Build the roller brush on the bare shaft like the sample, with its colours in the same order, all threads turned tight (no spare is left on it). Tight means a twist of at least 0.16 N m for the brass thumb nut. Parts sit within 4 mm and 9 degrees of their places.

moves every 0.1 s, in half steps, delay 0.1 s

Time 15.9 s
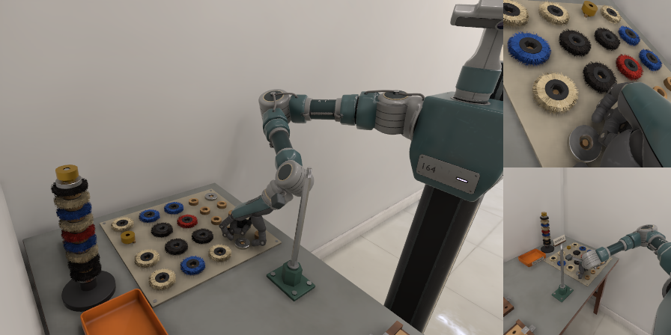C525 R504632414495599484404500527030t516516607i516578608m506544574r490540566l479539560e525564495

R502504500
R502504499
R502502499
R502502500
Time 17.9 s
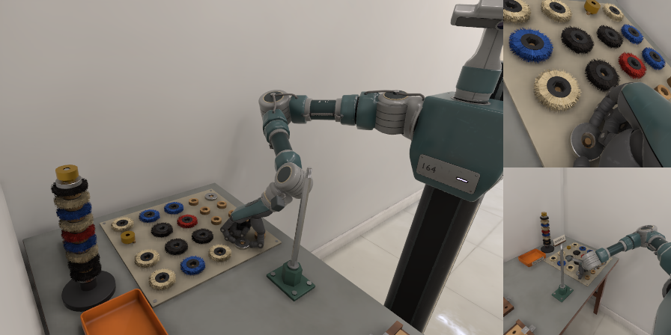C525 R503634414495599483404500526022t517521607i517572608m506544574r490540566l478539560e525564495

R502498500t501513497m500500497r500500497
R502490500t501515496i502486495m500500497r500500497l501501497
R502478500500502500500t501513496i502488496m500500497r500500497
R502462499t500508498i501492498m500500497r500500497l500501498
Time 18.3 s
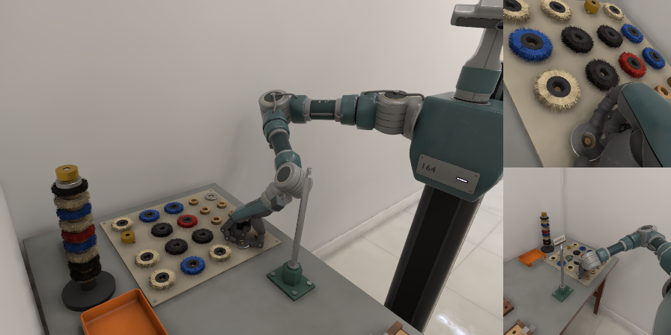C525 R504634414496599484404500526021t517521607i517571607m506544570r490540562l479539556e525564495

R502450499t500506498i501493498m500500497r500500497l500500498
R505438497500498502500t500507498m500500497l500500498
R507424496t501509498i502491497m500500497r500501497l500501498
R512412493500494500500t501510497i502489496m500500497l500501498
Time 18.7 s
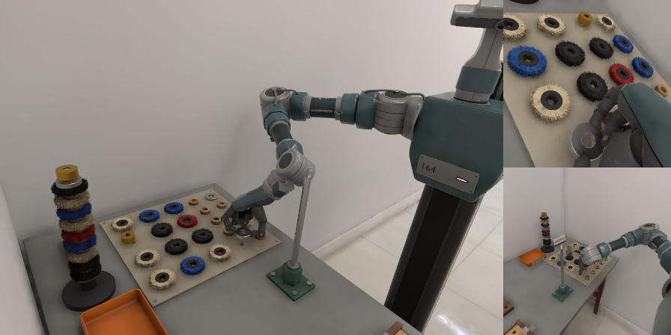C525 R504623414495598483404500527021t516522607i517571608m506544566r490540559l479540553e525561497

R515402489498492500500t501512496i502488495m500501498
R520398484498490500500t501513496i502487495r500501499l500501499
R525398484498488500500t501515495i502486494m500501499
R527398482498486501500r499502499
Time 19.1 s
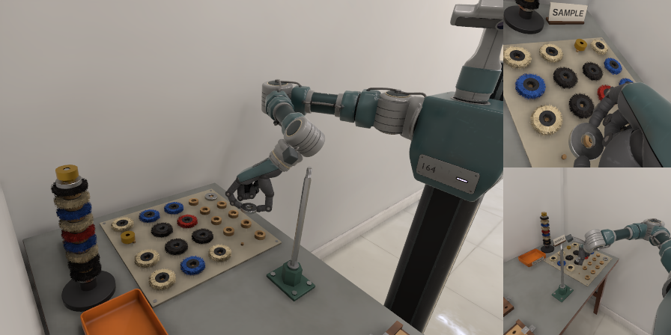C525 R507603412496598482402500521021t516522607i517571608m506544563r490541557l478541551e525555498

R525398482498486501500e498464491
R525400482498486500500e497462487
R528400480498488500500e496462484
R532402479498488501500e495462478
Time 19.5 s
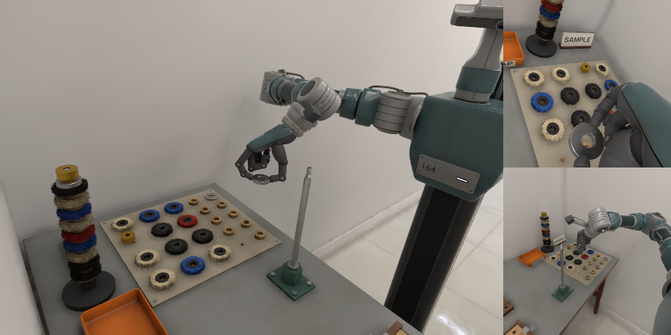C525 R512581408498598480401500511021t516522607i517571608m506545563r490543556l478542551e524547496

R538408472498488501500
R548428465498490500500e491460461
R558454459498494500500e495452455
R557476461498496500500e500450459
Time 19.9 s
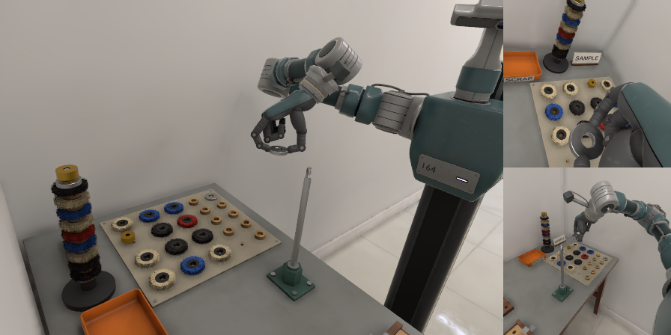C525 R520562402499598478400500503021t516522607i517571608m506545563r490543556l478542551e523538488

R552492466e501458465
R539500475e502468474
R527504482e502480482
R515502491
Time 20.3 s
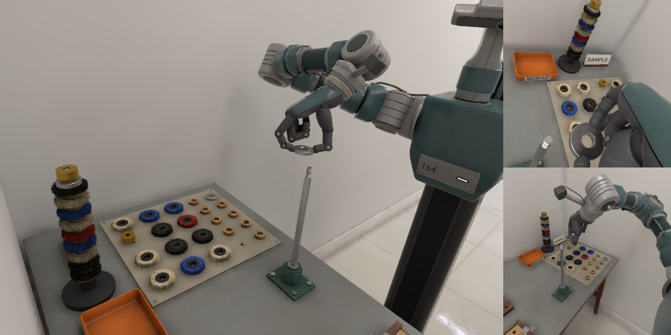C525 R530559395500597477400500501021t516522607i517571608m506545563r490543556l478542551e523529479

hold
hold
R504500484t501513496i502487495e502488492
R505500470t501511496i502489496e505476481
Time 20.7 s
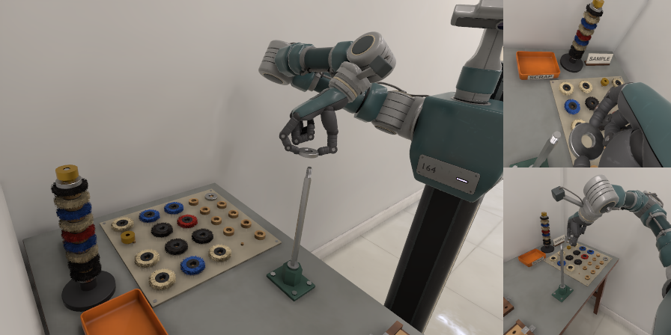C525 R532560394500597477400500501021t516522607i517571608m506545563r490543556l478542551e523527478

R504500466t501509497i502491497e502482476
R503500472t500508497i501492497e500492477
R502500482t500507498i501493498
R503500488t500506498
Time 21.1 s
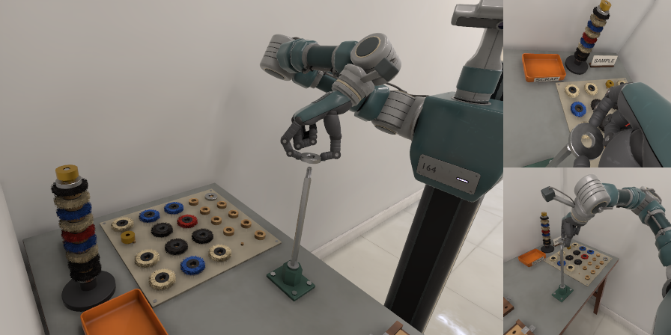C525 R532560387500597477400500501021t517522607i517571608m506545563r490543556l478542551e523523473

R503502495
R504506499i501494498
R504516501t500505498
R502522500498500500500
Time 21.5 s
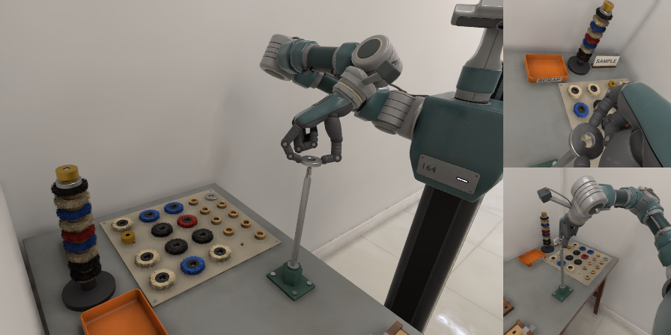C525 R533561386500597477400500501021t516522607i517571608m506545563r490543556l478542551e523523471

R502526499496500501500
R504526501494500500500
R504526501492500500500
R504526501490500500500
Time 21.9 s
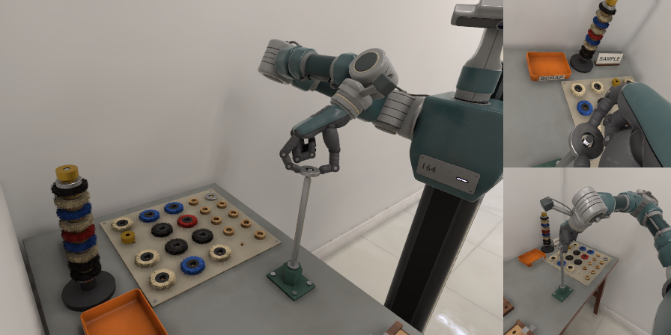C525 R532567386500597475400500501022t516522607i517571608m506545563r490543556l478542551e522527472

R504530499485500500500
R502534500479500501500t500503499i500496499m500500501
R504538501477500500500t500502499i500497499m500499502r500499502l501499501
R504540501477500500500m500499503r500499503l501499502
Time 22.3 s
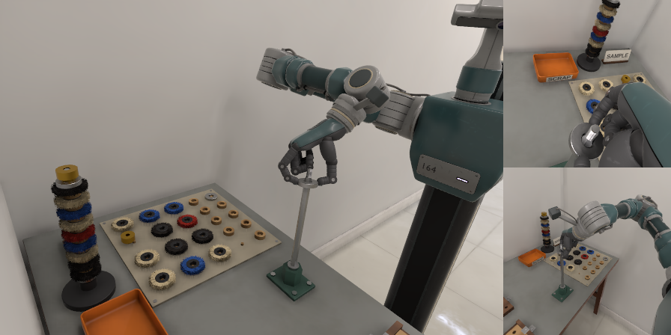C525 R532573385500593464400500501022t516522607i517571608m506545563r490543556l478542551e521532477

R504550501485500500500m500499503r500499503l501499503
R504562501494500500500m500500503
R504574499e495532503
R504580501498500500500e499534498
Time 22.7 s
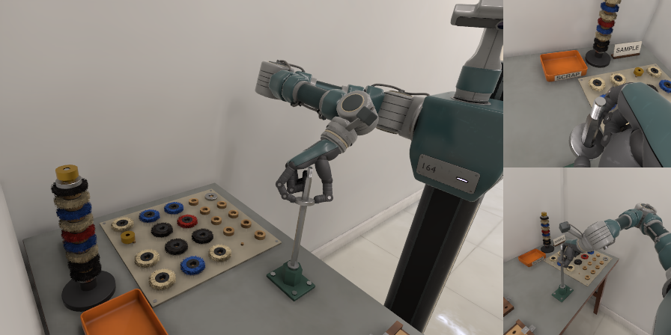C525 R533584385500589454400500501021t516522606i517572608m506544567r490542559l479541554e520541481

R504582501
R504582501r500500501
R504582501
R504580501t500503499i501495498m500500499r500500499
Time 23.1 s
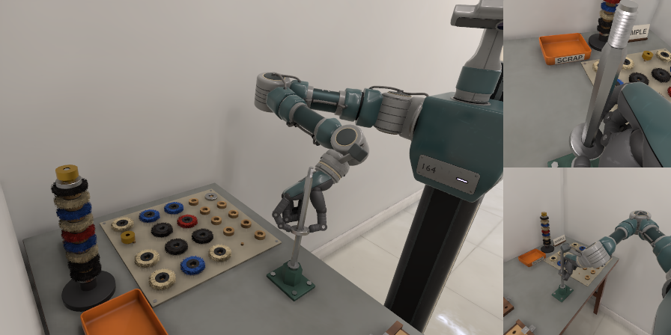C525 R532603385500588453400500500021t516522606i517572608m506544568r490542560l479541554e519549479

R504568501l500500499
R504554501t500503499i501494498m500500498r500501498
R506542500t500504499m500500497r500501498l500501498e500518494
R506532501r500501498e500508494
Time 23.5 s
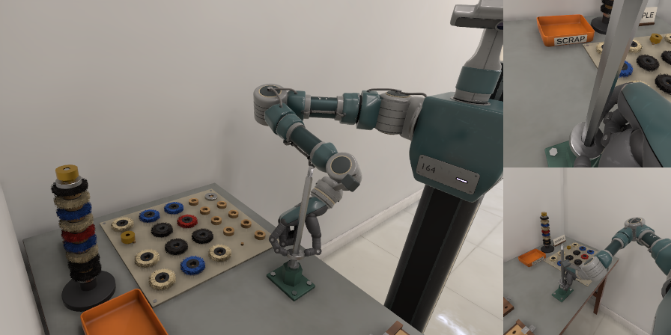C525 R532618385500588453400500500021t517522606i517572608m506544566r490542559l478541553e519557478

R506518501m500501498r500501498l500501498e500506498
Ri501493498
hold
hold
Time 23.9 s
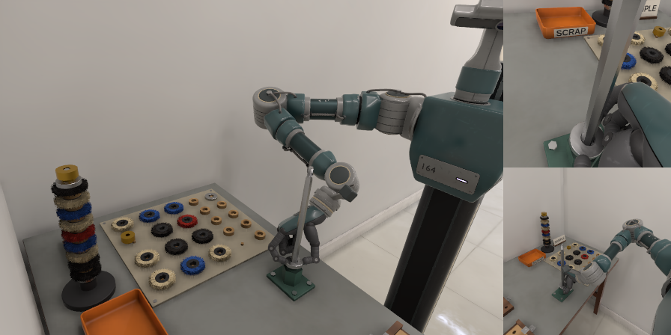C525 R532622385500588453400500501021t517522606i517572608m506545564r490543557l478542551e519559477

R504498499t500502500i501495499
Rt500501500i500498500
R504496499t500499500i500501500
hold
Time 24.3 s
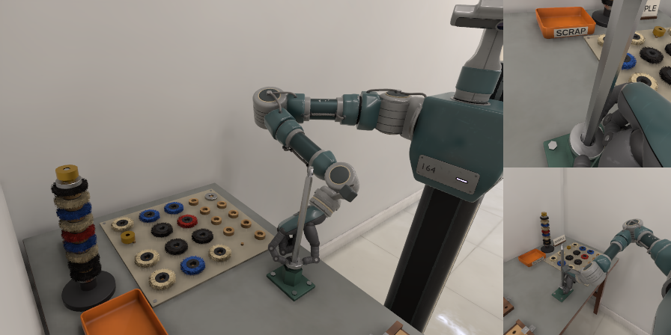C525 R532622385500588453400500501021t517522606i517572608m506545563r490543556l478542551e519559477

Rt500498500i500501500
R502496500t500497500i500502500
R502494515t499495501i499504500m500500501r500500501l500500501
R498490532i499504499m500499505r500498503l501498503
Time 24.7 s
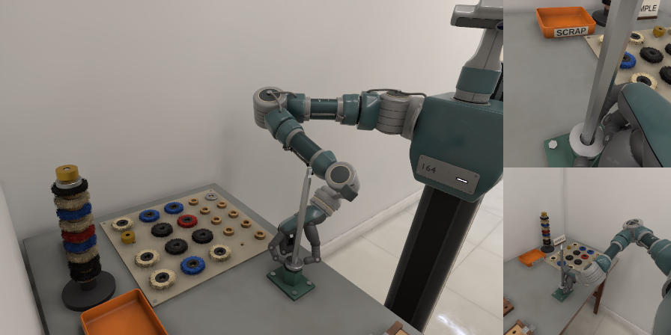C525 R533622385500588453400500500024t517521606i517575608m506545563r490543556l478542551e519559477

R483486549i499502499m500498507r500499503l501497504
R467484560t500498500m500499507r500498506l500499504
R458484562m500500505r500500504l500500503
R455484557m500500504r500500503l500500503
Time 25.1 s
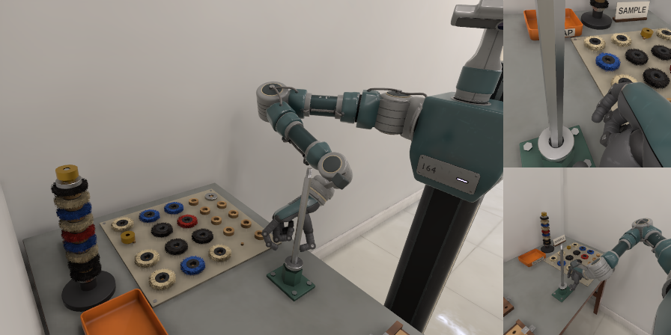C525 R530620393500588453400500500030t516516607i516579607m506543569r490542560l478540554e523557491

R465486543r500500502
R476492529r500500502l500500502
R488496514
Rr500499501l501500501
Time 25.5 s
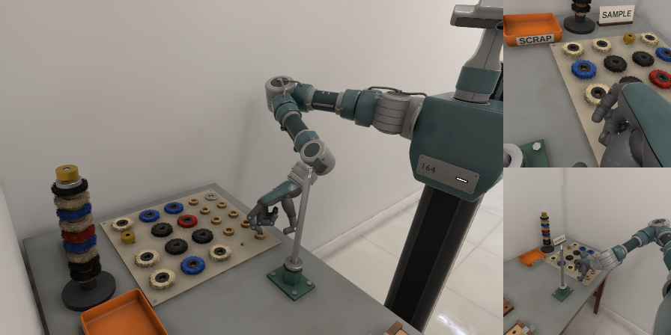C525 R521617405500588453400500500031t516515607i516579607m506543574r490541564l478540558e529555506

Rr500499501
hold
hold
Rt500498504i499503506
Rt503492512i499511514
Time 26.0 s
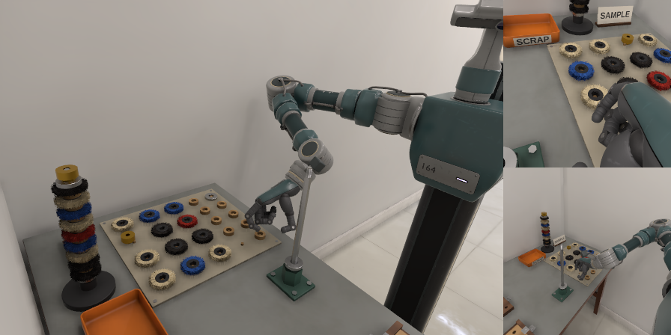C525 R520617406500588453400500501031t516515607i516579608m506543574r490540566l479540559e530555507

Rt499483515i499520515
Rt498478511i500521508
Rt498482504
Rt500490500i501505500
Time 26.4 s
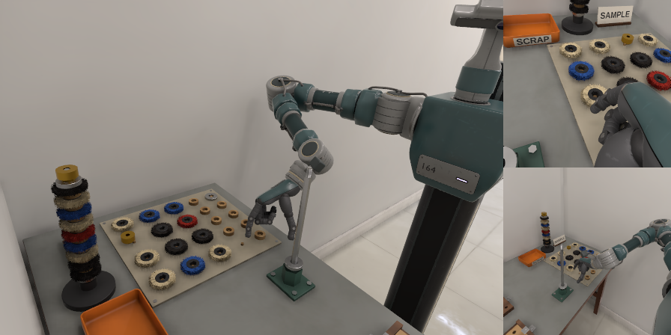C525 R520617406500588453400500501064t516494624i514603624m506543574r490540566l479540559e530555507

Rt500496499
hold
hold
R486496505502500500500t499508501i500496501
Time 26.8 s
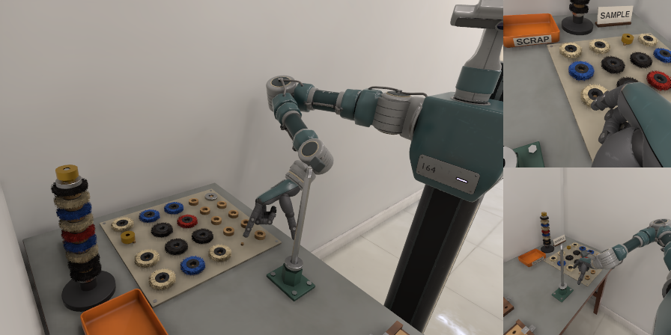C525 R520617406500588453400500501072t516488623i515606624m506543574r490540566l479540559e530555507

R466494512t499510502i500491502
R444492519502500500500t500509501i500491501
R426490525502500500500t500506500i500493500
R413488528504500501500t500503500i500498500
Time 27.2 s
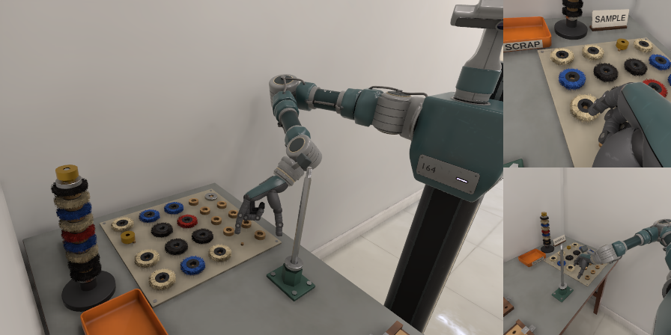C525 R513616408500589454400500500058t515497624i515597625m506543574r490540566l479540559e532554510

R408486531506500501500t500508501i500493501m500500498r500500499l500500499
R405486532t500501500i500499500m500501500r500500501l500499500e509490515
R408492531504502501500t500499500m500500501r500500501
R421512528m500500501
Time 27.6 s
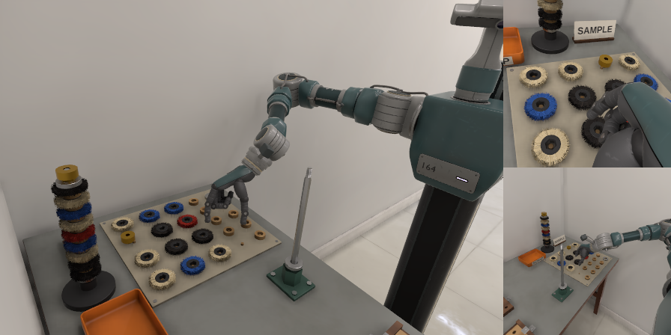C525 R492613415500590457400500500049t515503625i515591626m506544573r490540565l479539559e535553515

R439532520
R466540512
R488534505
R501518502
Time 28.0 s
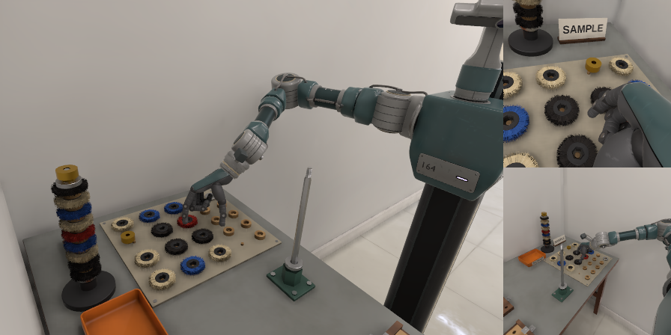C525 R478620419500591458400500501053t515500625i515593625m506544574r490540566l479539559e534553513

R504504499
hold
hold
R502500500t500502500i500496500
R502504499t500504500i500494500
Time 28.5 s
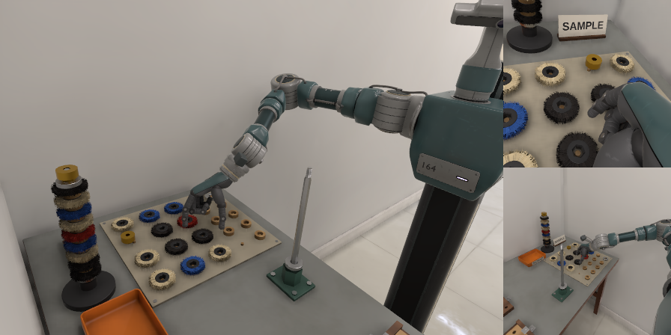C525 R478622419500591458400500501053t515500625i515593625m506544574r490540566l479539559e534553513

R504506499502500500500i500494500
R504508499t500504500
R502508500t500499500
R502510500t500504500i500494500m500500499r500500499
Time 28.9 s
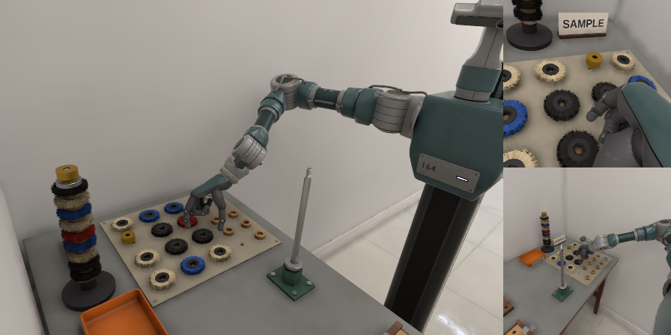C525 R478623419500591458400500501046t515504625i515587625m506544574r490540566l479539559e533554512

R502510500t500501500i499500500m501500500
R502510499t500502500i500499500m500500501
R504510499t500501500i500503500
R504508499
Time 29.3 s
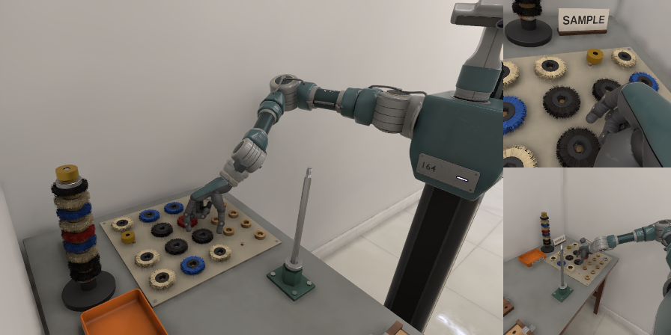C525 R478626419499591458400500501043t515506625i515585625m507544574r490540566l479539559e533554512

R502506500r500500501
R502504500m500500499
R502504499
R502504499
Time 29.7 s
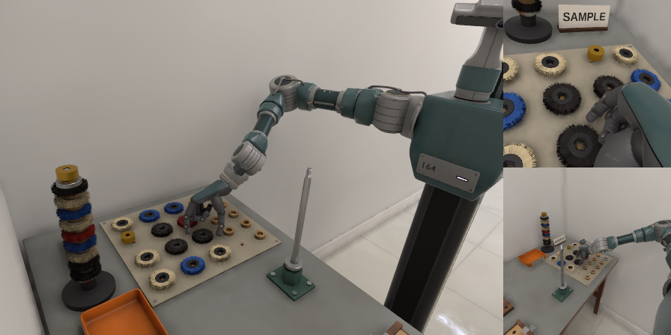C525 R478627419499591458400500501043t515507625i515586625m506544575r490540566l479539559e533555511

R504504501
R504502501
R502502500
R502504499
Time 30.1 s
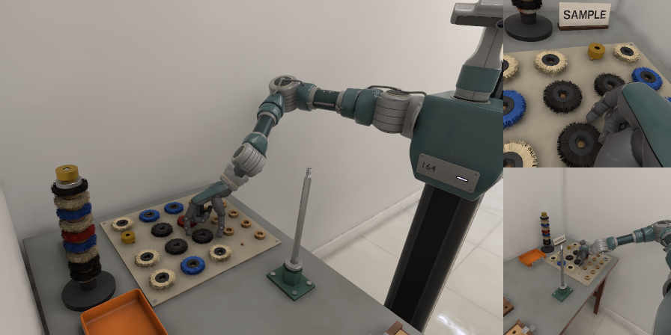C525 R478628419500591458400500501043t515507625i515586625m506544574r490540566l479539559e533555511

R502504499
R502502500
R502502500
R502504500
